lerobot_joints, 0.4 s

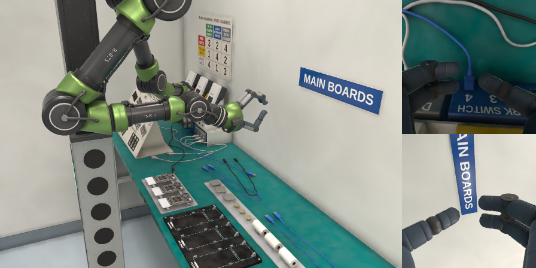R joints 1 -50 142 -1 -31 1, 391 -231 1219, 98 -4 19, -19 1 98, 20, tips 0 -19 129, 12 18 131, -12 19 131. L joints 45 16 60 -30 -48 -121, 427 608 844, 7 -5 -100, 4 100 -4, 20, tips 0 19 130, 12 -18 130, -12 -18 131. Torso joints 797. Base. Camera -194 -1133 1557, 35 86 -38, 93 -38 0
{"right_j1.pos": 1.5, "right_j2.pos": -50.4, "right_j3.pos": 142.3, "right_j4.pos": -1.1, "right_j5.pos": -30.8, "right_j6.pos": 1.4, "right_grip.pos": 16, "right_thumb_x.pos": 0.0, "right_thumb_y.pos": -18.9, "right_thumb_z.pos": 129.0, "right_index_x.pos": 11.5, "right_index_y.pos": 18.5, "right_index_z.pos": 131.1, "right_middle_x.pos": -11.5, "right_middle_y.pos": 18.7, "right_middle_z.pos": 130.7, "left_j1.pos": 44.9, "left_j2.pos": 16.0, "left_j3.pos": 60.0, "left_j4.pos": -29.7, "left_j5.pos": -48.4, "left_j6.pos": -121.2, "left_grip.pos": 16, "left_thumb_x.pos": 0.0, "left_thumb_y.pos": 19.2, "left_thumb_z.pos": 129.5, "left_index_x.pos": 11.5, "left_index_y.pos": -17.8, "left_index_z.pos": 130.1, "left_middle_x.pos": -11.5, "left_middle_y.pos": -18.3, "left_middle_z.pos": 131.0, "t1.pos": 797.3, "forward.pos": 0.0, "left.pos": 0.0, "turn_left.pos": 0.0}

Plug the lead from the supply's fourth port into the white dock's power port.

{"right_j1.pos": 1.6, "right_j2.pos": -50.5, "right_j3.pos": 142.4, "right_j4.pos": -0.8, "right_j5.pos": -30.8, "right_j6.pos": 1.0, "right_grip.pos": 17, "right_thumb_x.pos": 0.0, "right_thumb_y.pos": -19.0, "right_thumb_z.pos": 128.8, "right_index_x.pos": 11.5, "right_index_y.pos": 18.9, "right_index_z.pos": 131.1, "right_middle_x.pos": -11.5, "right_middle_y.pos": 19.0, "right_middle_z.pos": 130.6, "left_j1.pos": 44.5, "left_j2.pos": 12.9, "left_j3.pos": 66.8, "left_j4.pos": -27.1, "left_j5.pos": -50.8, "left_j6.pos": -125.9, "left_grip.pos": 16, "left_thumb_x.pos": 0.0, "left_thumb_y.pos": 18.9, "left_thumb_z.pos": 129.6, "left_index_x.pos": 11.5, "left_index_y.pos": -17.1, "left_index_z.pos": 130.1, "left_middle_x.pos": -11.5, "left_middle_y.pos": -17.8, "left_middle_z.pos": 130.8, "t1.pos": 797.3, "forward.pos": 0.2, "left.pos": 0.0, "turn_left.pos": 0.0}
